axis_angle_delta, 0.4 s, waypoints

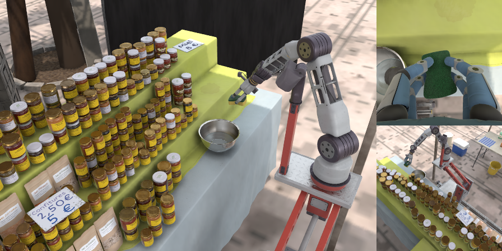R 528 600 198, 1 57 -82, 100 0 1, 21, tips 18 -19 147, 18 18 147, -18 24 149, -18 -27 150. Base. Camera -1051 -150 1313, 66 45 -60, 55 -84 -3

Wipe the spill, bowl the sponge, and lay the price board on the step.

position: -0.9 -0.7 -0.5; rotation: -0.72 0.52 0.46 0.7; gripper: 2.0; thumb: 0.0 0.0 0.0; index: 0.0 0.0 0.0; middle: 0.0 -0.9 -0.2; ring: 0.0 1.3 -0.3
